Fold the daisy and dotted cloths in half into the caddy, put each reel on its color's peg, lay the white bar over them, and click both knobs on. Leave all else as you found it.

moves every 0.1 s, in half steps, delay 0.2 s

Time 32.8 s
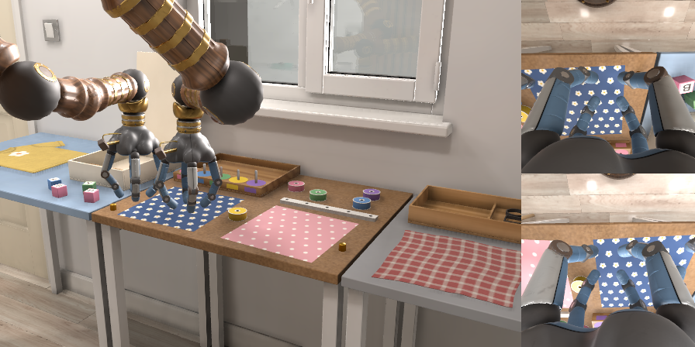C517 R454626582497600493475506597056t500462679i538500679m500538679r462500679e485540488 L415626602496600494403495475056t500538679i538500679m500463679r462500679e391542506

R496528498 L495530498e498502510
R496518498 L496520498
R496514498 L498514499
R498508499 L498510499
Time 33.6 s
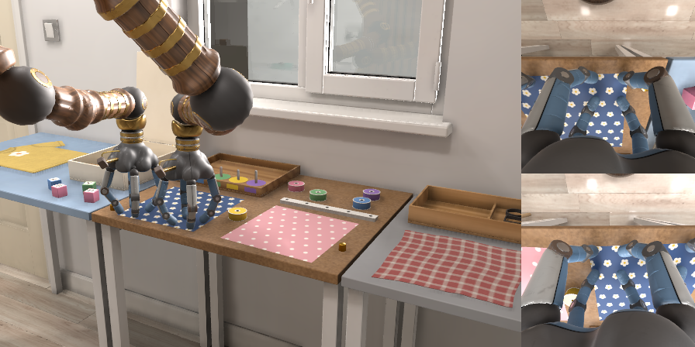C517 R453635582497600494474505596055t500462679i538500679m500537678r463499678e482542488 L415635602497600495403496475055t500538679i538500679m501464678r463501678e389543508

R492506488r499502501 L491508490m498497501r498497501
R486506478m499502501 L487506481
R482506472r499501501 L483506475m499498501r499498501
R478508466m502498500e499506487 L481508470r501501501
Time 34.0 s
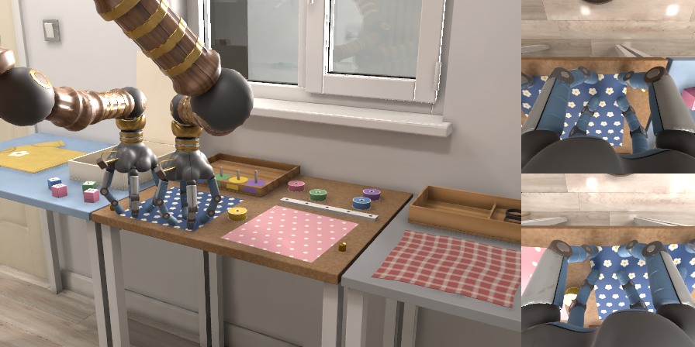C517 R453635581497600495474504596058t500462679i538500679m499539679r461501679e482543486 L414635602498600495403496474057t500538679i538500679m499461679r461499678e388544505

R476508465r505496500e499506487 L481508470m501501500r504503500
R478508466r508491499e498510486 L481508470m501502500r508508500
R478506466r509489499e496510485 L481508470r510510499
R479506469r510488499 L483508470r511512499
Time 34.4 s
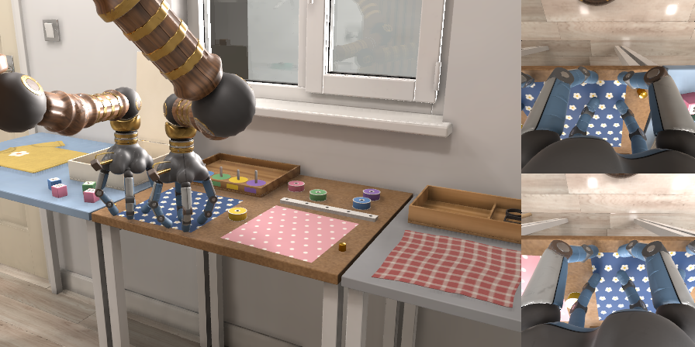C517 R450635575499600496474504596057t500462679i538500679m500538679r456509680e483544482 L411635596497600496403497475057t500538679i538500679m499461679r455491680e386546499

R483506475r509489499 L485508476r511512498
R487504479m503498500 L488508482r510512498
R490506483m506496499r499501500 L489506486r508510498
R492506488m507495499r496504500 L490506489m503501500r502503499
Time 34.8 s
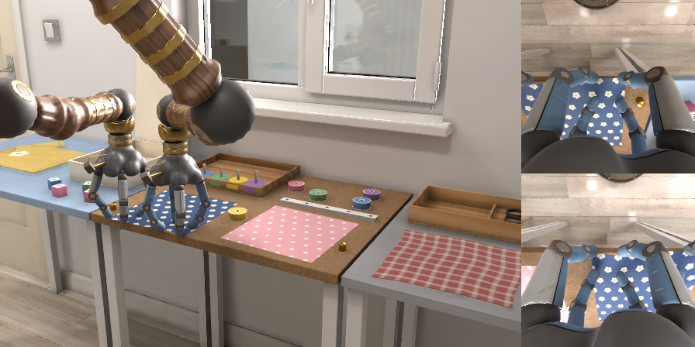C517 R447635571497600495474504597060t500462679i538500679m495541679r466496679e483546477 L409635592498600496403497475057t500538679i538500679m499462679r463499679e384547496

R491504490 L491506491r497496500
R493504490m508495499 Lm506504499r495495501
Rm507496500 L492506494m507505499
Rm506496500 Lm507506499r497498501
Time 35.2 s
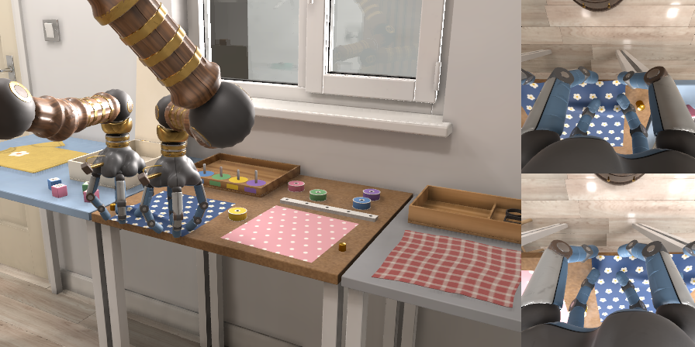C517 R446635570497600495474504597057t500462679i538500679m498539679r463499679e483546476 L408635591498600495403497474060t500538679i538500679m495458679r466503678e384547495

Lm508506499
Rm503498500
Rm502499500 L497504497r498501501
Rr499500501 Lm498499500
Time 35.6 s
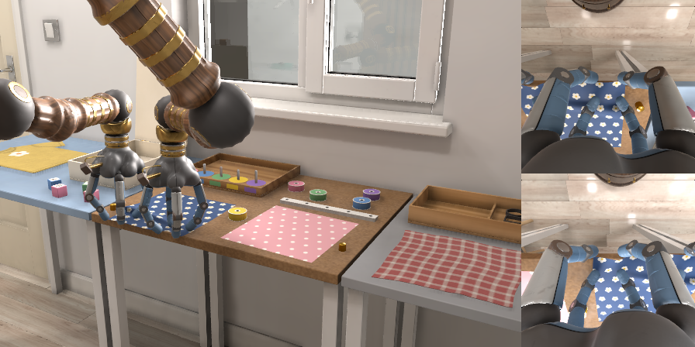C517 R446635569497600495474505596054t500462679i538500679m502536679r462500678e483546477 L408635591498600495403496474054t500538679i538500679m503464678r464499678e384547495

Lm496498501r498501501
R495502496m501500500
R491502490r499499501 L493504495m498498501r498502502
R488502484m500501501 L491504490r498502502
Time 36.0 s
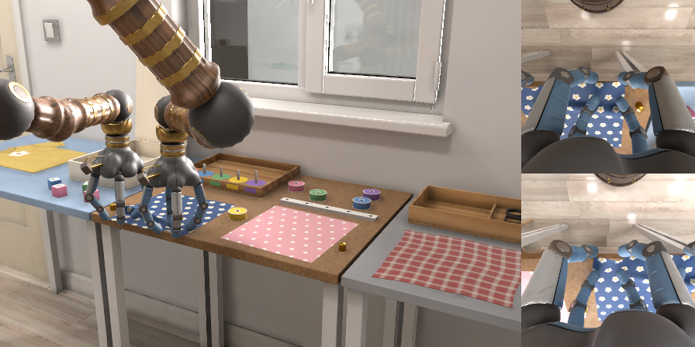C517 R446635569497600494474505596054t500462679i538500679m502536678r462501679e483546477 L408635591497600495403496475054t500538679i538500679m502464678r463499678e384547495

R484504477m498501501 L490504487m498498501
R485504476m498502500r502496500 L490506487m499499500
R487504479r502496500 L490506489497500501500r500505501
R491506485m502498499r501499499 L491506490r502507500
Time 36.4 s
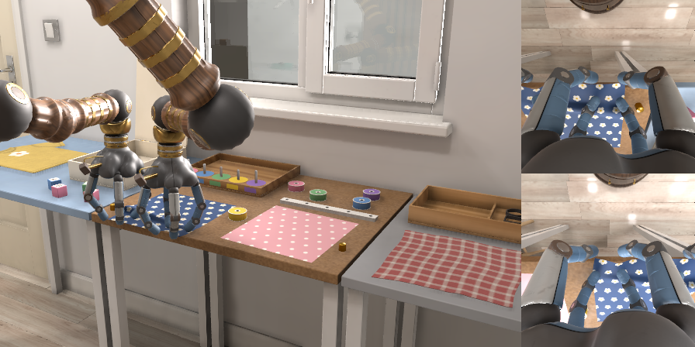C517 R444635566497600495474504596058t500462679i538500679m498539679r461500679e482548474 L407635589497600495403496475056t500538679i538500679m500462679r459496679e383548493

R491504490m502498500 Lr503509500
R490504489m500499500r502497500 L492506492m501500500r504509500
R491504490r503496500 Lr505510499
Rr503497500 L493506495r505510499
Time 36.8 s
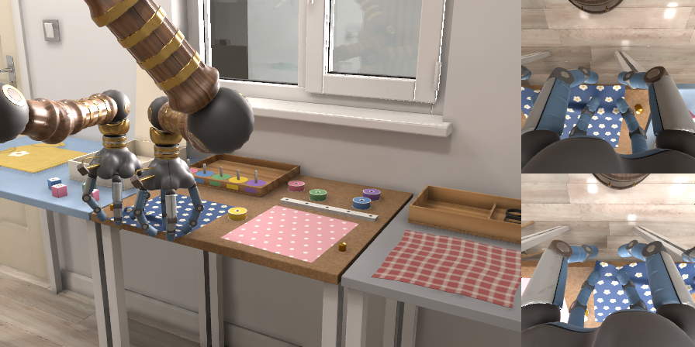C517 R443635564498600495474505596057t500462679i538500679m499538679r460502679e482548472 L407635589497600496403496475056t500538679i538500679m499462679r459496680e382548492

Rm502499500 Lr505510499
Rm503498500r503496500
hold
Rm504498500 Lr500499500
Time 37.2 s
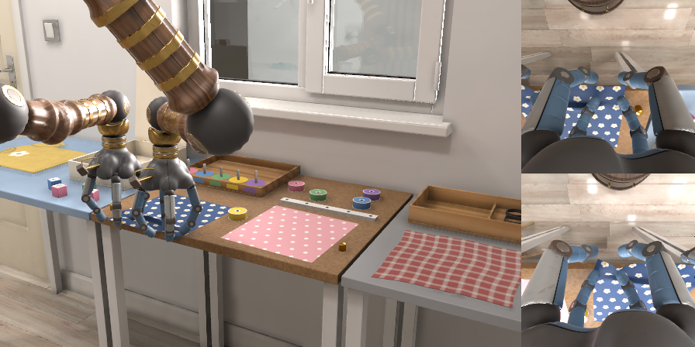C517 R443635564497600495474504596057t500462679i538500679m498539679r463500679e482548472 L406635588497600495403496475057t500538679i538500679m500462679r464506679e382548492

Lr499500500
Rm504498500
Rr501498500 Lm501501500r498499500
Lr498495501
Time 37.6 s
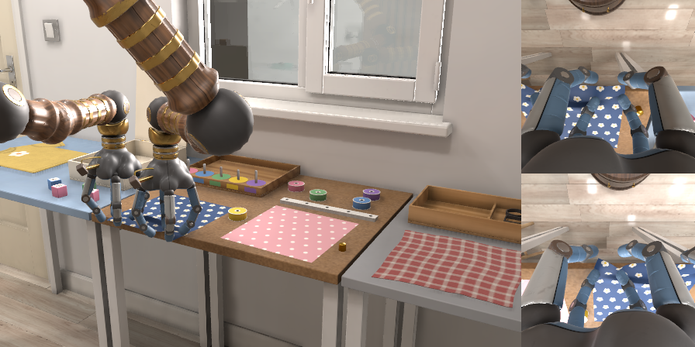C517 R443635564497600495474504596056t500462679i538500679m500538679r463500679e482548472 L406635588497600494403496475057t500538679i538500679m500462679r464506678e382548492

R497500497m502499500 L496502498r498494501
R499490502r500498500 L500490504m501502501r498495501
R505482509 L506482511r498495501e517490516
R512488518m499501500r499501500 L510490517m500501500r499498500e520488524
R511504520m498501500r499502500 L512504518r500499500
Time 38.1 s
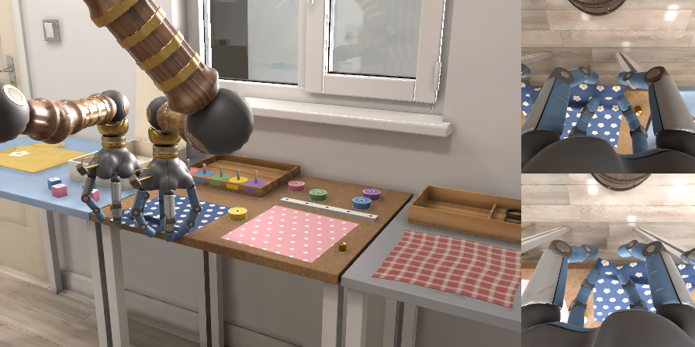C517 R443634564497600494474505596055t500462679i538500679m502537679r464498679e483548473 L407634589497600494403496475056t500538679i538500679m500462679r463501679e384547493

R508512512 L508512512m500499500r500501500
R501514503 L501514503m500499500
R494508493 L494508493
R492504488 L491506490
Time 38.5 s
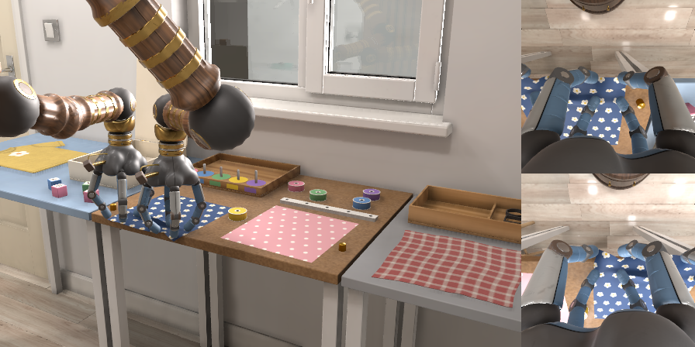C517 R445635567497600493474506596056t500462679i538500679m501537679r463500679e482547475 L409635592496600494403495475055t500538679i538500679m501463679r463500679e385546497

R490504487 L491506490
R491504490 L493506490m500499500
R493504490 L493506490r502504500
Rm503498500e502496505 L493506490r503505500
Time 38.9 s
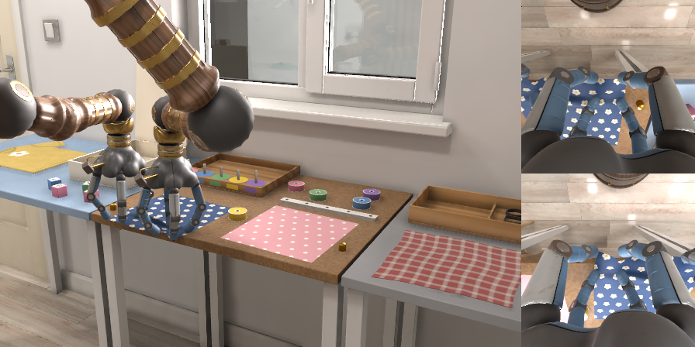C517 R445635566497600495474504596058t500462679i538500679m498539679r462501679e482548474 L409635591497600495403496475056t500538679i538500679m500462679r460497679e384547495

R494504493m504497500 Lr504506499
Lr505507499
Rm505497500r501499500 Lm500501500r506507499
Rm505496500 Lr505506499
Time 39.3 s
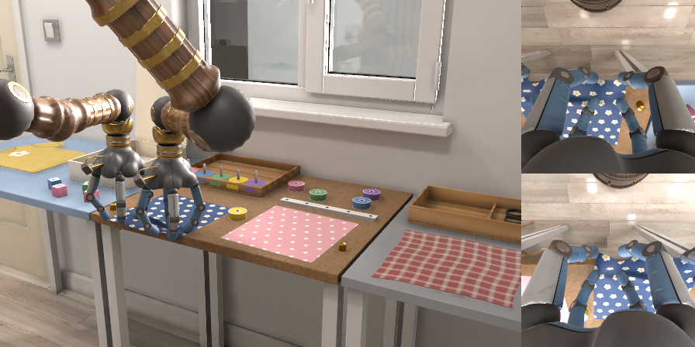C517 R444635566497600495474504597058t500462679i538500679m497540679r462500679e483547473 L408635590497600495403496475057t500538679i538500679m499462679r460498679e384547494

Rm506496500 Lr503503500
Lr499498500e482516512
Rm506496500 Lm503501501r498497501e461532513
Rr499500500 Lr498496501e453536517
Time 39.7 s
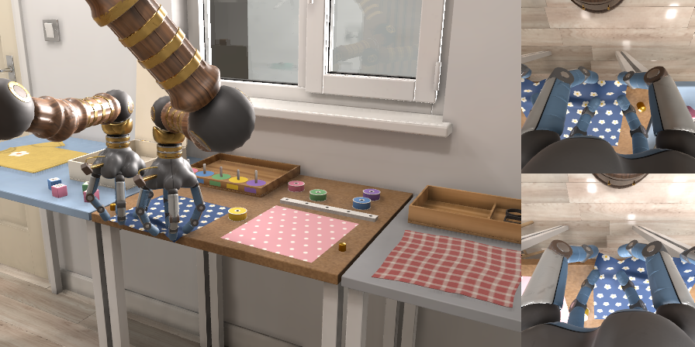C517 R444635566497600495474504597057t500462679i538500679m499539679r463500679e483547473 L409635590498600495403496475057t500538679i538500679m498462678r465504678e382548494

Lm504501501e453534518
Rm505497499 Lr499499500e454532521
Lm504502500r498499500e455530524
L495506498e456528524
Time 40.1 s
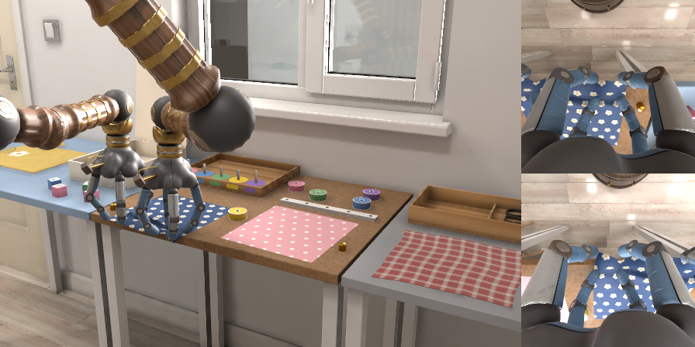C517 R444635566497600495474504597056t500462679i538500679m500537679r462500679e483547473 L408635590497600495403496475057t500538679i538500679m499461679r463501679e372556497

Lm504502500r499500500e456526524
Rm501500500 Le457522527
Rm500501500 Lm504502500e460520526
Rr500499501 Le462518527
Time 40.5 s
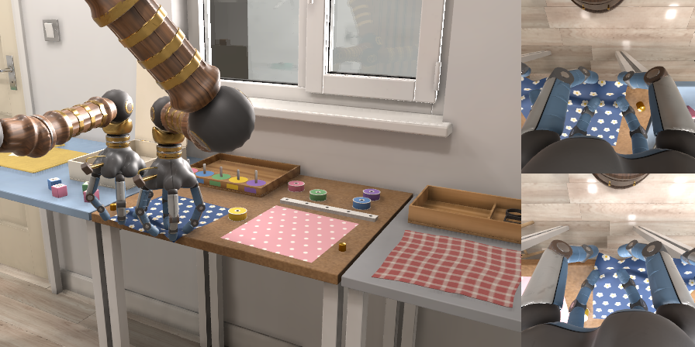C517 R444635566497600494474505596054t500462679i538500679m503535678r462500678e483547474 L408635590497600495403496474057t500538679i538500679m499462679r462500679e362561501

Rm499502501 Le464516526
Lm504502500e469512526
Rm498502501 Lm505502500e472510525
Rm497502501 Le474508524
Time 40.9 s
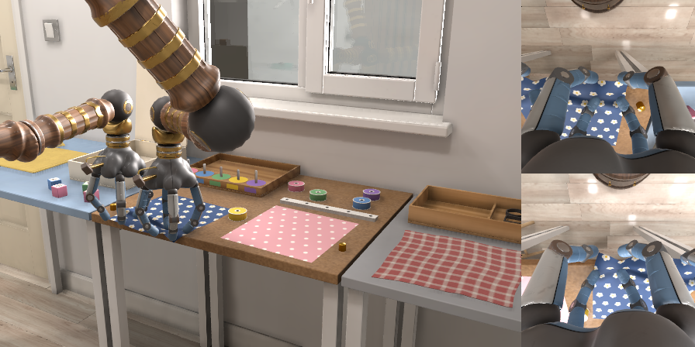C517 R444635566497600494474505596054t500462679i538500679m503536678r462500679e483547474 L408635590497600495403496474057t500538679i538500679m500462679r462500679e353565506

Le477508523
Rm497503501 Le480506522
Rr501499501 Le482504521
Rr501499500 Le483504519
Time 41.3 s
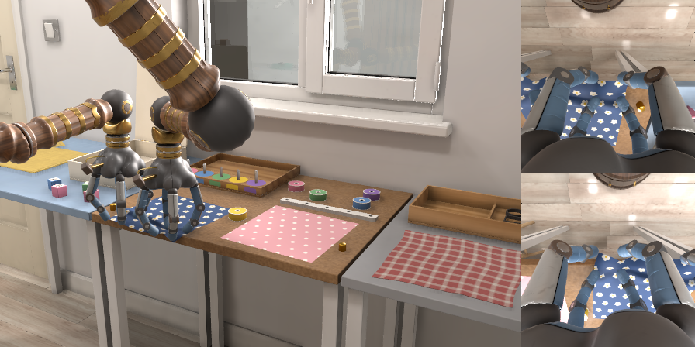C517 R444635566498600494474505596055t500462679i538500679m501536679r462500679e483547474 L408635590497600495403496474056t500538679i538500679m500462679r462500679e347567511

Rm497503500 Le486504518
Le488502517
R495504496m498503501 L493504495m505503500r499500501e489502515
R493504490 L491504490e487502510
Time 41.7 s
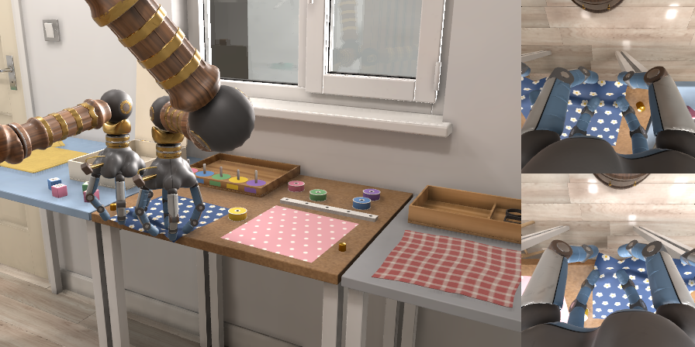C517 R444635566498600494474505596056t500462679i538500679m500537679r462500679e483547474 L408635590497600495403496474056t500538679i538500679m500462679r463500679e343568514

R490502487500500500500r502498500 L489504484500500500500e479504502
R492500488506500496500 L489500484506500496500m502501500
R494498489514500493500m502500500r501500500 L489500484514500493500m497499500r502504500
R492500488523500488500m503499500r499501500 L489500484521500487500m496498500r502504500
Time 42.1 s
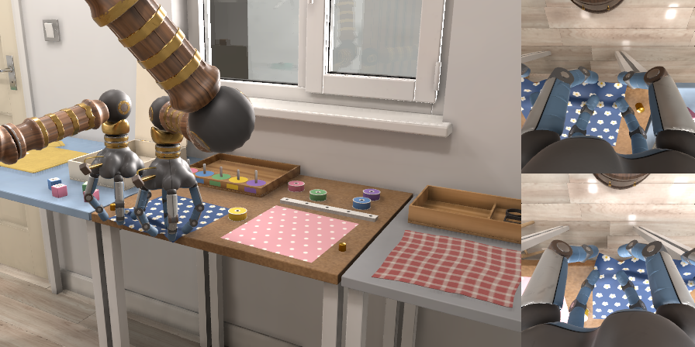C517 R444635565498600495474504596058t500462679i538500679m496540679r463499679e483548471 L407635589498600496403497474054t500538679i538500679m505464679r460497679e336570515

R491502490530500483500m502498500 L486502483528500482500m496498500r501501500
R491506490532500481500 L486508483533500480500
R493508490532500481500 L487510485533500480500
R496510494533500480500m500499499 L491510490533502480500
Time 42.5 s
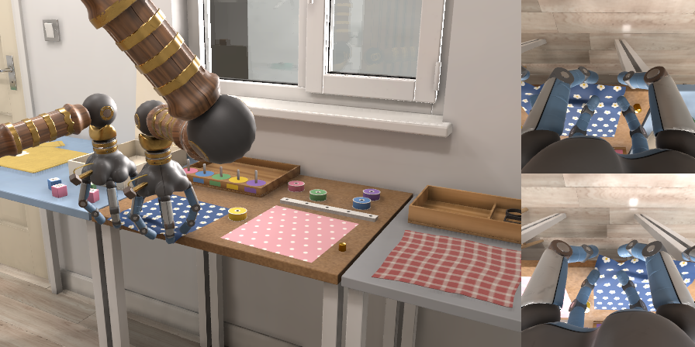C517 R443635563508599514473489596057t500462679i538500679m499539679r462500679e483550460 L405635586508599514404511475055t500538679i538500679m501463679r462501679e313572513

R498512495533500480500 L494512493533502480500
R498512495534500482500 L496512494533500480500
R497512497534500482500 L497512497533500480500
R497510497531500483500 L499510497530502481500
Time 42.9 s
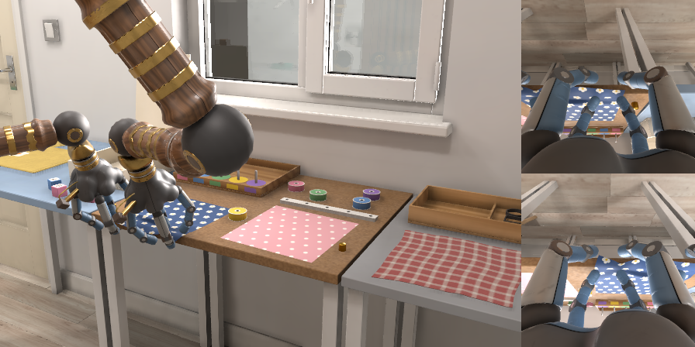C517 R443638563524588540470467590056t500462679i538500679m500538679r462500679e482552450 L404638585523588541407533481056t500538679i538500679m500462679r462501679e293570514

R496508498524500485500 L499508497527502484500
R498504499513500490500 L499504497
L498502499504500495500
L500498500501500498500
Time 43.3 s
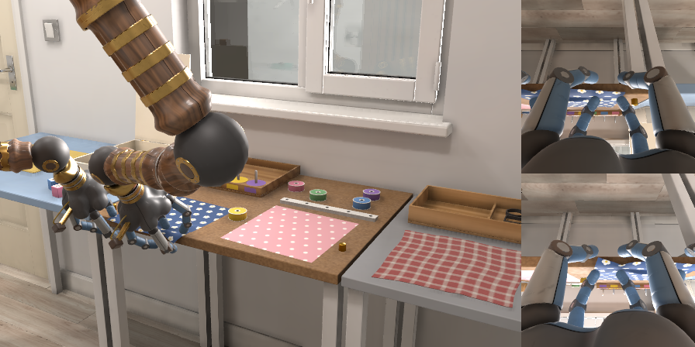C517 R443639563532577555466456583056t500462679i538500679m500538678r462500679e480554446 L404640585532577555411545489056t500538679i538500679m500462679r462501679e284568514

hold
hold
hold
R501500498 L501500498
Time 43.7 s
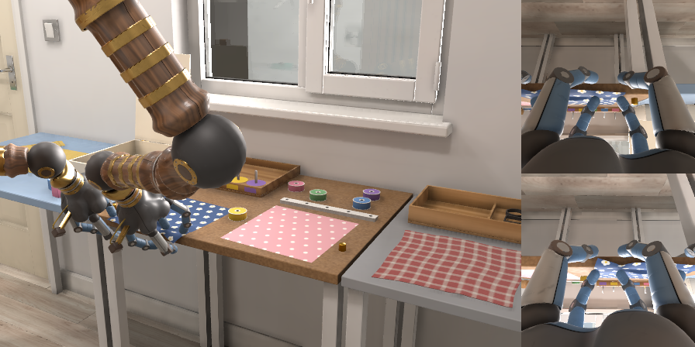C517 R443639563533577555466455583056t500462679i538500679m500538678r462500679e480554446 L405639586533576556412546489056t500538679i538500679m500462679r462501679e284568514

Le501500507
hold
hold
R499494497497500503500 L498494499494500504500
R499488497488500508500 L497488497488500508500
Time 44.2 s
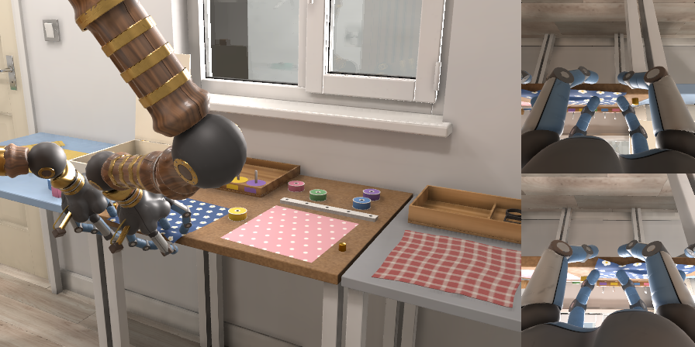C517 R443639563532577555466456583056t500462679i538500679m500538678r462500679e480553446 L405640585532577555412545489056t500538679i538500679m500462679r462500679e284568515

R497484497479500513500 L498482495480500511500
R495480496474500515500 L497480497474500515500
R496476494471500516500 L497476497470500517500
R498472495469500517500 L497474497468500519500
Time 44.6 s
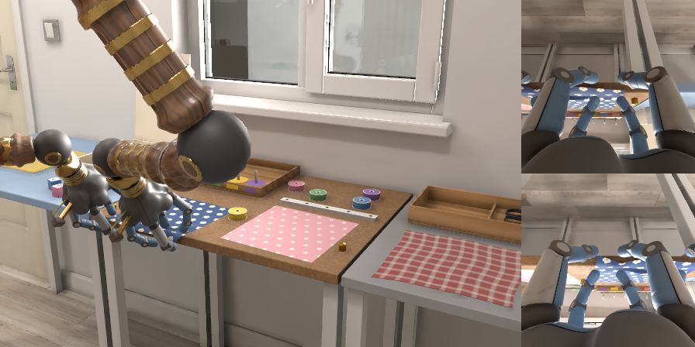C517 R442636562525588542470466589056t500462679i538500679m500538678r462500679e483552448 L404636584525587542408535482056t500538679i538500679m500462679r462500679e289569515

R497468497468500519500 L499470497468500519500
R495466498468500519500 L500466500468500519500
R495466498468500519500 L501464503468498519500
R496466498468500519500 L502464505467498520500
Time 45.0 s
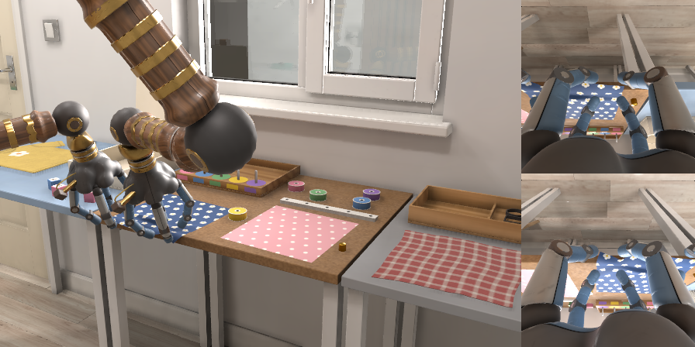C517 R441630560512597519473484595056t500462679i538500679m500538678r462500679e484550455 L404630584513597520404517476056t500538679i538500679m500462679r462500679e305572514

R496466498469500517500 L502466505470500519500
R496468498472500514500 L502468505473500516500
R496476498480500511500 L501476503479500513500
R496486500489502506500 L500484500487500510500
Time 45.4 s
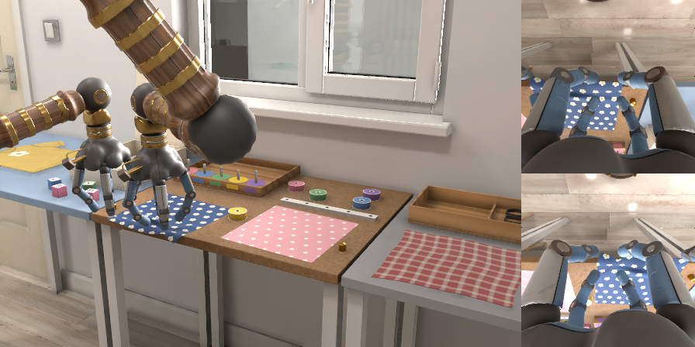C517 R441623560500600500474500596056t500462679i538500679m500538678r462500679e484549465 L404624584501600501403501475056t500538679i538500679m500462679r462500679e327571514

R496492498495500502500 L498490499
R497496497497500501500 L498496499498500504500
R498498499
hold
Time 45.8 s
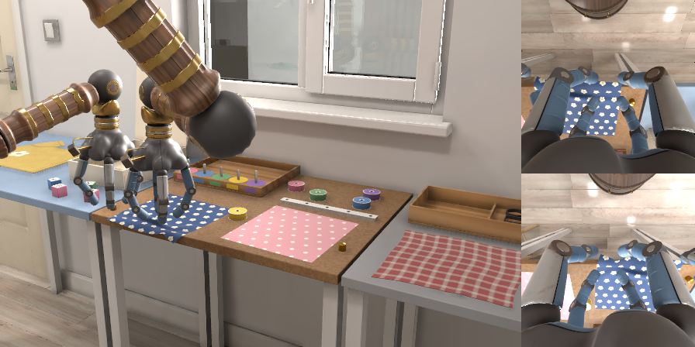C517 R440621559497600494474505596056t500462679i538500679m500538678r462500679e483548468 L404622584497600494403495475056t500538679i538500679m500462679r462500679e335570514

hold
hold
hold
R498504499505500498500 L496504498506500496500
R500512500512500492500 L496512498512500492500
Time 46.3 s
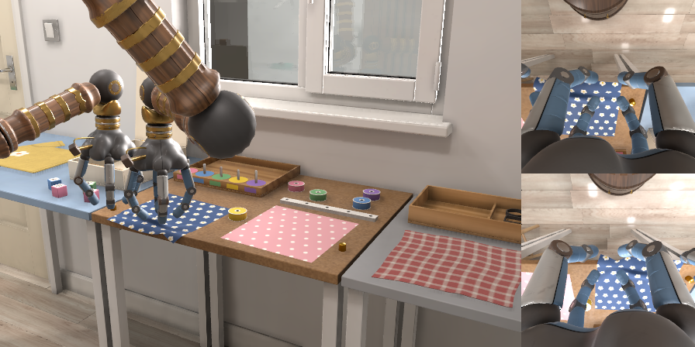C517 R440622559497600494474505596056t500462679i538500679m500538678r462500679e483549468 L404622584496600494403495475056t500538679i538500679m500462679r462500679e335570514

R500518500521500487500 L495520498518500488500
R499524502526500485500 L495526498526500485500
R501528503530500483500 L494530499530500481500
R501532503532500481500 L496530498531500479500
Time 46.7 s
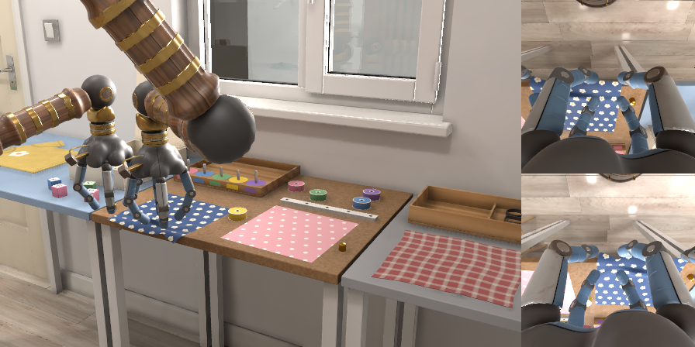C517 R441627561506599510474492596056t500462679i538500679m500538678r462500679e483550462 L404627585505599511403508475056t500538679i538500679m500462679r462500679e322572513

R501532503532500481500 L496532498533500480500e395496510
R501532503532500481500 L496532498533500480500e399490515
R499530502532500481500 L496532498531500479500e411486513
R498528499532500481500 L496528498530500481500
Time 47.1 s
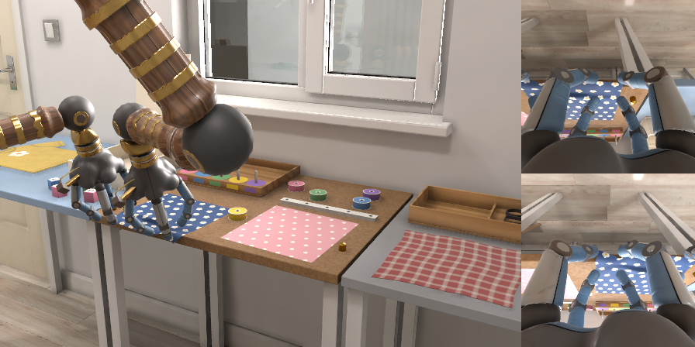C517 R442634562520592533472473592056t500462679i538500679m500538678r462500679e482552453 L404634586519592534406527479056t500538679i538500679m500462679r462500679e299571515

R496524498531500483500 L497526497530500481500
R496520498528498486500 L497522497530500483500
R499514497520498489500 L497516497521502487500
R499508497512500492500 L499508497512502492500
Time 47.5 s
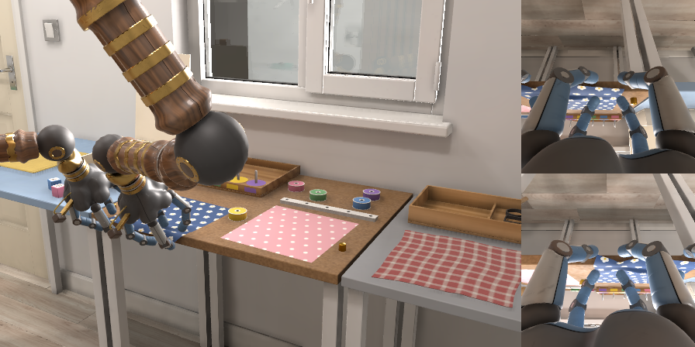C517 R442638563530580552467458584056t500462679i538500679m500538678r462500679e480553447 L404639586530580552411543487056t500538679i538500679m500462679r462500679e286568516

R501504498 L498504499506500496500
R500502500503500499500
R500500500 L498500499
hold
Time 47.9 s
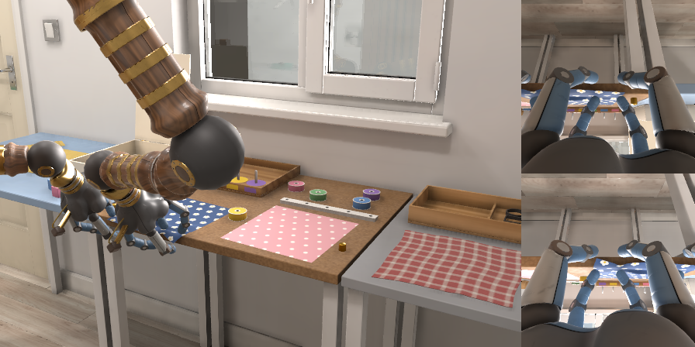C517 R442639563532577555466455582056t500462679i538500679m500538678r462500679e480554445 L404639586532577555412545488056t500538679i538500679m500462679r462500679e283568516

hold
R504498506t500503500i497500500m500498500r503500500 L504498506t500498500i497500500m500503500r504500499
R509496515t500509500i491500500m500492500r509500500 L507496514t500492500i492500500m500508500r510500499
R508496517t500512500i488500500m500489500r512500500 L507496514t500488500i488500500m500512500r513500500
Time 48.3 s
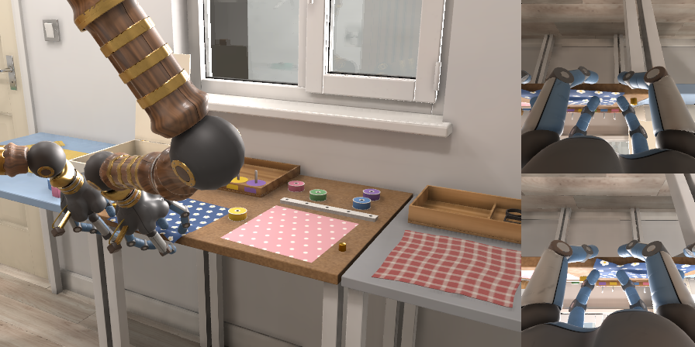C517 R443639564532577555466455582055t500463679i537500679m500537678r462500679e480554446 L404639586532577555412545488055t500537679i538500679m500463679r463500679e284568516

R506496511t500512500i487500500m500489500r513500500 L505496509501500498500t500488500i488500500m500512500r512500500
R502494505t500513500i487500500m500488500r513500500 L503496503t500488500i487500500m500513500r512499500
R499494502t500513500i487500499m500488500r514501499 L502496501t500488500i487500500m500513500r514499499
R498492499t500506500i493500499m500488500r511501499 L501492498t500495500i495500499m500504499r507499498
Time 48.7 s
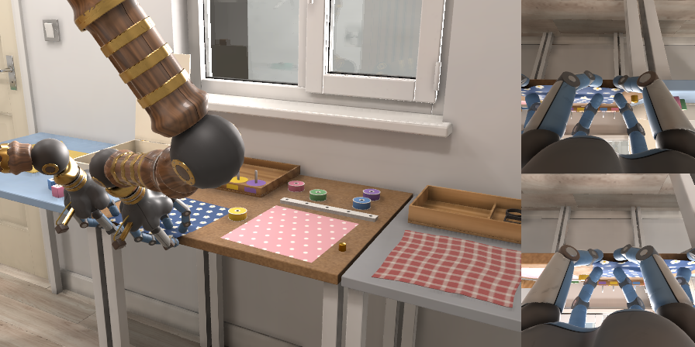C517 R444638566532577555466455582029t500477679i524500680m500526679r474499680e480554447 L405638589532576556412546489029t500523679i525500679m500475679r473501680e285568516

R497490497t500505499i493500499m500494499r510501498 L497492497t500493497i489500495m500512494r513500494
Rt500501499i499500499m500497499r504500498 L497494497t500488493i482500489m500520489r520500489
Rt500507497i491500496m500493496r509500495 Lt500489494i484500492m500517492r516500492
R498498499t500508496i491500494m500491495r510500494 Lt500497499i495500498m500506498r505500498
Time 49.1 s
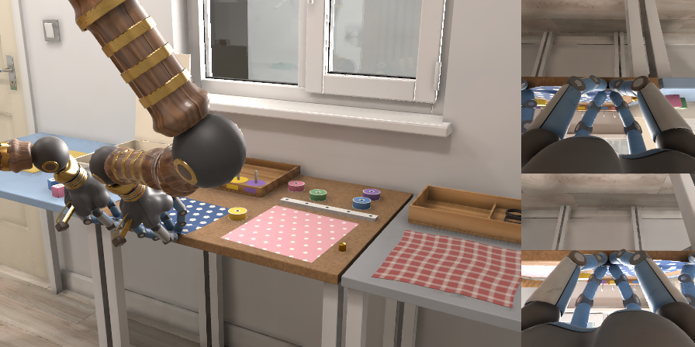C517 R444637566532577555466455582011t500485679i515500679m500516678r485500679e480554447 L406637589533576556412546489006t500513676i512500676m500488675r488500676e285568516

R498498499i490500495m500491495r509500495 Lt500497499i496499498r505500498
Rt500506497i491501495m501492495r509499495 Lt500498499i496499498r504500498
Rt500506497i491501495m502491495r510499494 Lr505500497
Rt500507496i490501494m502490494r511499493 Lt500497498
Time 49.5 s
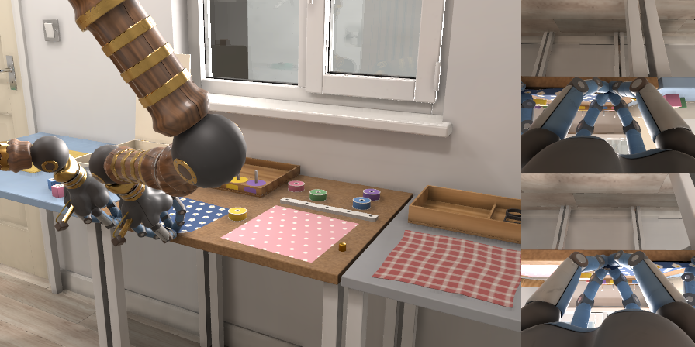C517 R444637566532577555466455582004t500489677i512499676m498513677r488501677e480554447 L406637589533576556412546489004t500512677i511501675m499489676r488500676e285568516

Rt500508495i488501493m502488493r512499492
Rt500508495r513498492
Rt500509495i486501492m502486492r514498492
Rt500510494i485501491m502485491r515498491 L498498499t500497499
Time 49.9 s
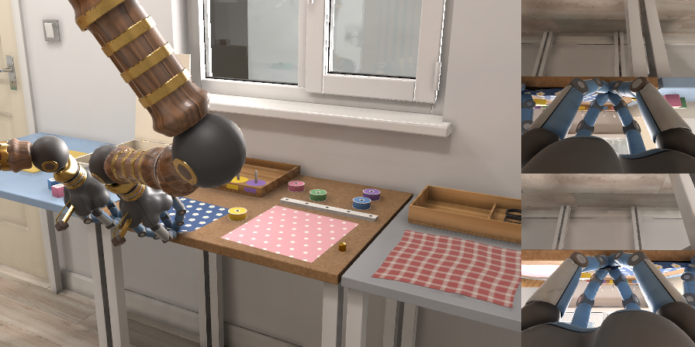C517 R444637566532577555466455582005t500489678i512499678m499513678r487501678e480554447 L406637589533576556412546489004t500512677i511501676m499489676r488500676e285568516

Ri484501490m502484490r516498490
Rt500511494r517498490
hold
Rt500510494i485501491m502485491r516498491 Lr506500497
Rt500505497i492501496m502492496r509498495
Rt500503499i496501498m502496498r505498498
Rt500503499
Rt500503499i496501498r504498498
hold
Ri496501499m501497499
Rt500502499i497501499r503499498
Rm501497499
Rr503499499
R497496497 L498494495499500502500
R494488489497500501500 L491484485497500503500
R487476479494500504500 L486474476494500504500
R483466470491500505500 L481466470491500505500e482494507
